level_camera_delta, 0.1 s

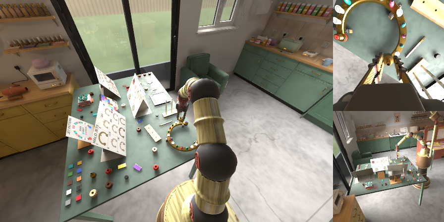R 124 809 691, 0 100 0, -91 0 42, 32. Base. Camera 950, 0 72 70, 100 0 0

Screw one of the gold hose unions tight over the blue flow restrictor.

R545501524500509500469 B500500500
